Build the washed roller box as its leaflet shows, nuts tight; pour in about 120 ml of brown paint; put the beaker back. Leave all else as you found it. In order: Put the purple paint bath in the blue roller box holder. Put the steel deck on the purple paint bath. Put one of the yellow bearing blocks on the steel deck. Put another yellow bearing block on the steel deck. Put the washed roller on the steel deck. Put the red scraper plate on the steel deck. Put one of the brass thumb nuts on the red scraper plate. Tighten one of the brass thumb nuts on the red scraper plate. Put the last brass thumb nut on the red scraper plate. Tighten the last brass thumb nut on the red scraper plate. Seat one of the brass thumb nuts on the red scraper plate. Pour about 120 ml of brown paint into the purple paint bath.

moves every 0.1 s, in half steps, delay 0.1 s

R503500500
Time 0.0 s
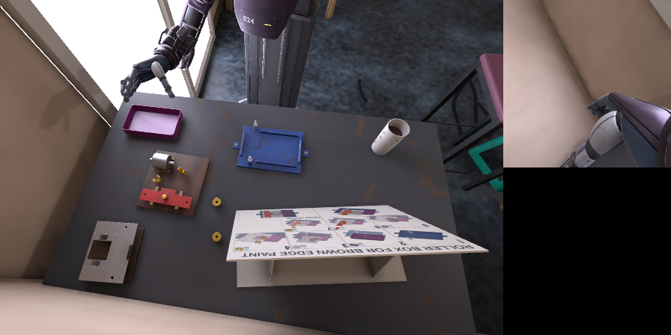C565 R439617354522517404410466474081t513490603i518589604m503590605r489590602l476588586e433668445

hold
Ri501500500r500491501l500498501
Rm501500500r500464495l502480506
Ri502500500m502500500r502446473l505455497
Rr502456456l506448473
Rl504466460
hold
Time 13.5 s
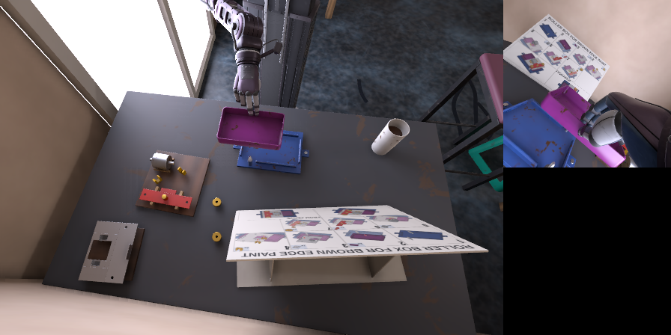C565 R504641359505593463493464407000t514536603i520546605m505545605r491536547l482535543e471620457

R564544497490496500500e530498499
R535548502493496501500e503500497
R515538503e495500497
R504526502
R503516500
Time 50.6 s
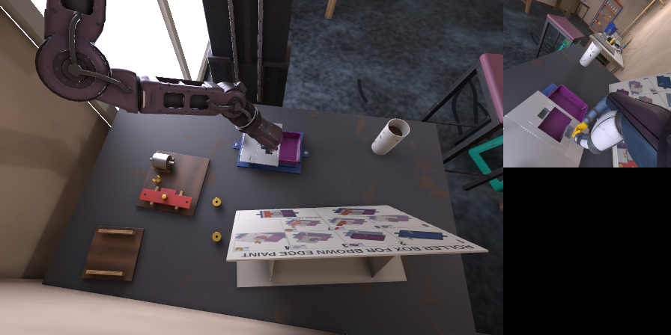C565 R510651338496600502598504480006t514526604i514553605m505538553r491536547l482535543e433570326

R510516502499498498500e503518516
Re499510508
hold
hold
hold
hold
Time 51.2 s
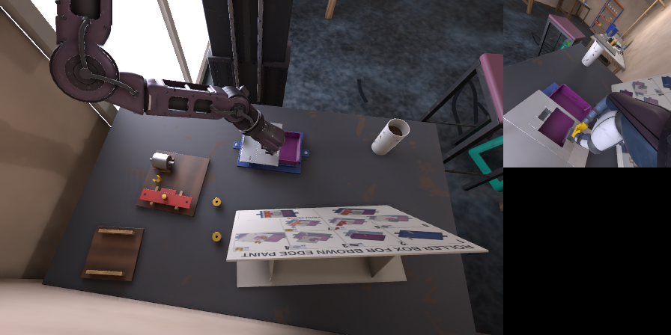C565 R512654338497600501598503481006t514526604i514553605m505538553r491536547l482535543e434575329

R500504500498496501500
R500508500498492501500e500504503
R500512500498494501500e498510510
R500514500t502523491e496514514
R500516500e498514514
R501516502e498516514
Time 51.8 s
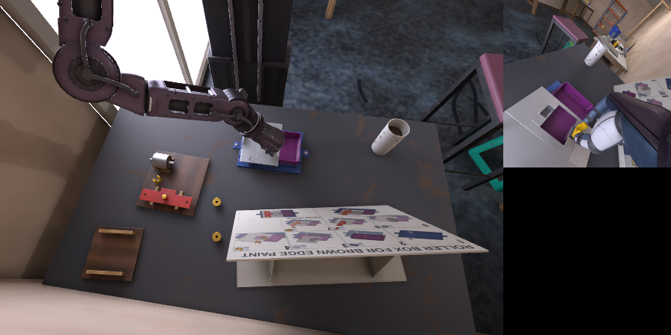C565 R511656338496600500599504484006t514526604i514553605m505538553r491536547l482535543e434576331

R501516502e500514516
R502514499e498512514
hold
hold
R501500502
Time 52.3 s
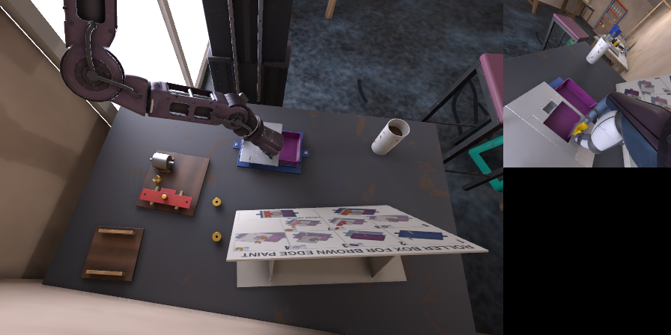C565 R511659338496600500599504484006t513526604i514553605m505538553r491536547l482535543e434579334

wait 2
Rt501512496i501488496
Rt501500500i500499500
Rt500498500i500502500
Rt500496500i500504500
Rt500493500i500508500m500499502r500500501l500500501
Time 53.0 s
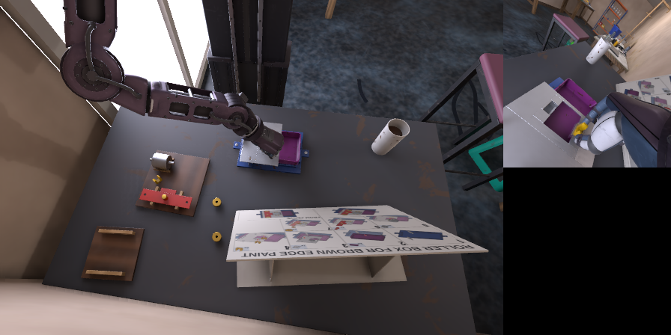C565 R511659338496600500599504484009t513524605i514554606m505538553r491536547l482535543e434579334

Rt500493500i500508500m500500505r501497503l501498502
Rt499496500i499507500m500500505r500498505l500499504
Ri499505500m500500505r500499503l500499503
Rm500500504r500500502
Ri499502500m500499504r500500502l500500501
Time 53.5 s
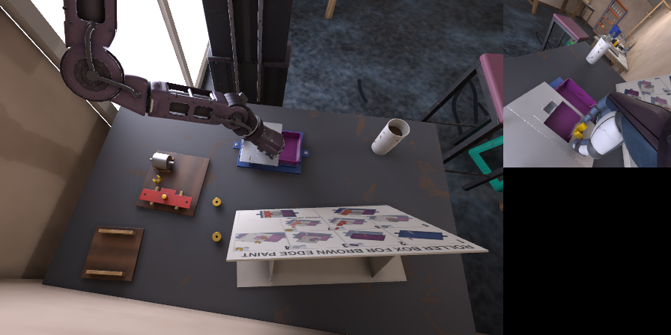C565 R511659338496600500599504484020t513518605i513563605m505537558r491534551l482533546e434579334

Ri499501500l501500501
Ri499500500r500500502l501500501
Ri499499500r500500502l501500501
R503498500i500498500l500500501
R503484500r500500502l500500501
R500466500i500497500l500500501
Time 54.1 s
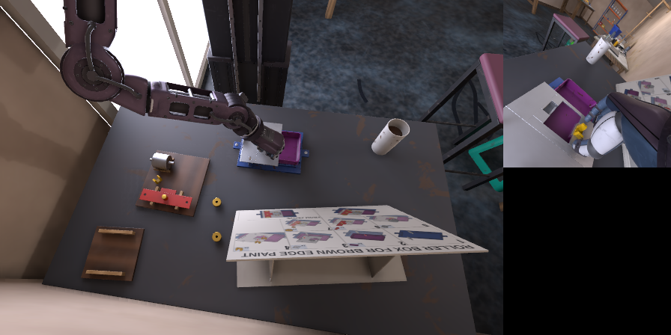C565 R511659338496600500599504484020t512517605i512563605m505536562r492534554l482533548e434579334

R492450496504506499500i500498500l500500501
R482444494510514497500l500500501
R470456491516524495500
R463474489519530492500
R457488488521532491500
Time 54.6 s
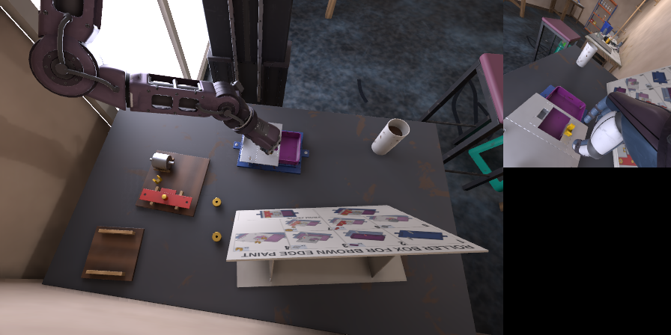C565 R507648337499600508596503473019t512517605i512562605m505536562r492534556l482533550e426575332

R457494488522532490500
R457496488522534490500
R458498490522534490500
R457498488521532488500
R457498488520532487500
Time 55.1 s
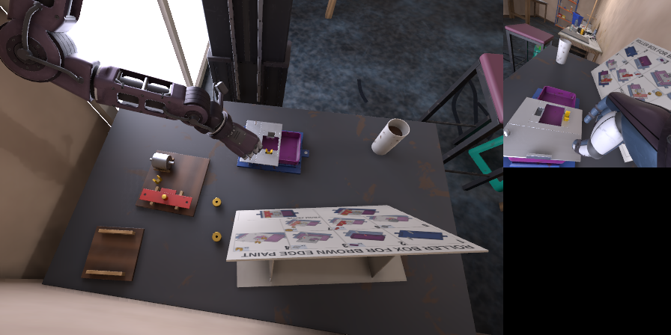C565 R497646335513596525585502448019t512517605i512562605m505536562r492534556l482533550e413573339

R457498488519534485500
R457498488516534485500
R456498489516534485500
R456498489515534483500
R454500491512534483500
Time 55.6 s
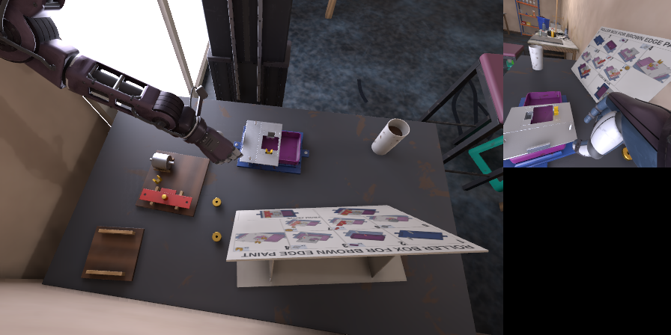C565 R486645332533589532567502426019t512517605i512562605m505536562r492534556l482533550e402571349

R453500492509536482500
R453500492507538487500
R451502490506538488500
R450502492502540493500
R448502490500540497500
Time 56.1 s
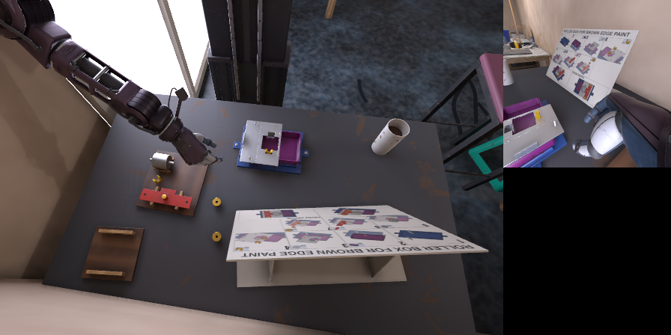C565 R474645329553581525541500409019t512517605i512562605m505536562r492534556l482533550e394572365

R450502492500540503500
R453504492498540507500
R453506492497540512500
R455504492497538515500e520520579
R457504491498538520500e524520565
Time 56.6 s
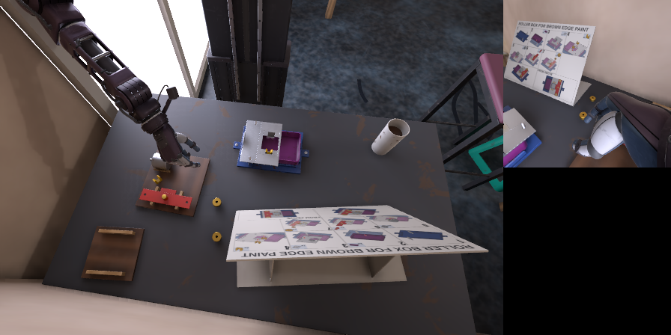C565 R462646327555584505509501400019t512517605i512562605m505536562r492534556l482533550e394576387

R461506490500536523500
R461506490502536524500
R464506490502534524500
R464506490504534525500
R466506489507534525500
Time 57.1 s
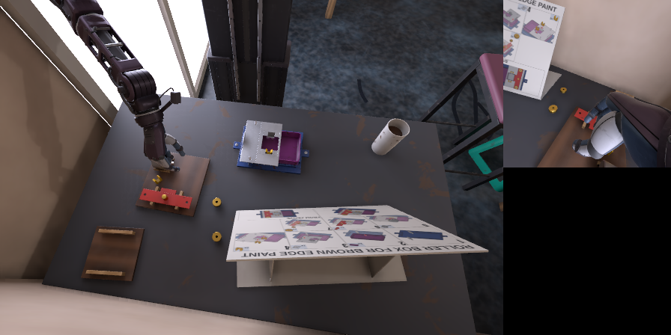C565 R450647324538592492479500402019t512517605i512562605m505536562r492534556l482533550e400581400

R464508488509534524500
R464512488510534522500
R464516488510534522500
R466520486512532524500
R464524488513532523500
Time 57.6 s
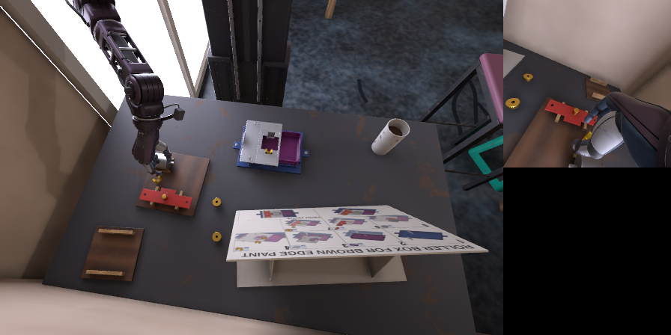C565 R440650322517598492452501412019t512517605i512562605m505536562r492534556l482533550e408587402

R464526488513532520500e534526472
R468526489512530518500e530522473
R474524490510524515500
R488514494508514509500
hold
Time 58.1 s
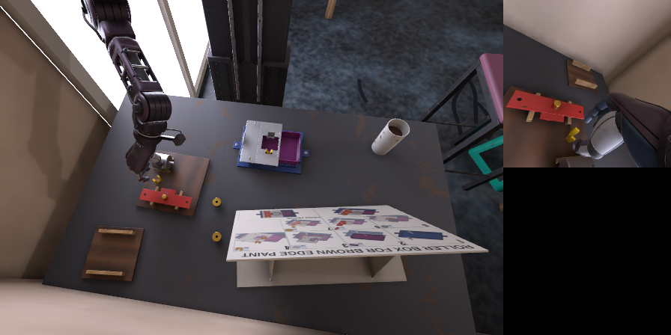C565 R431656320501600500432500427019t512517605i512562605m505536562r492534556l482533550e417593396

R502500499
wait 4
R502500499
R500500497
hold
hold
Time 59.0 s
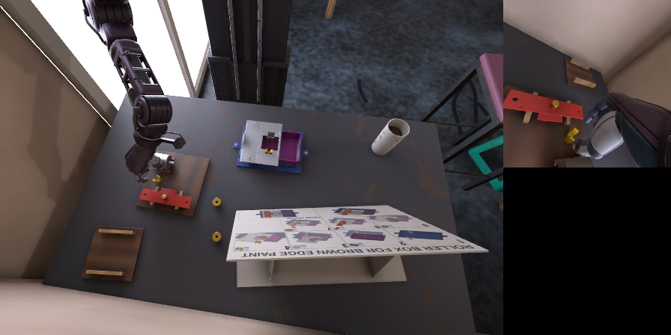C565 R431657319500600501431500427019t512517605i512562605m505536562r492534556l482533550e418594395

hold
R501510502498500501500
R501520502
R503526500
R502526499
R503526500
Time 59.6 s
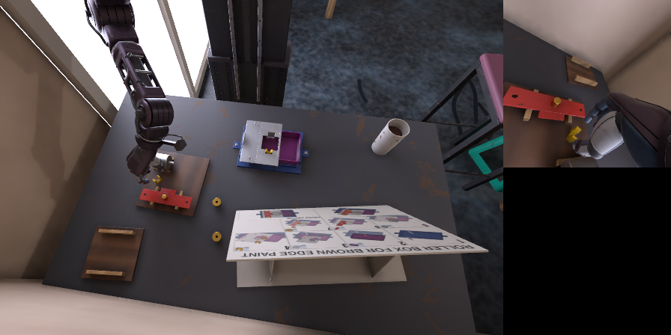C565 R431660319499600500431500427019t512517605i512562605m505536562r492534556l482533550e419594395

R503522500
R502514499
hold
hold
hold
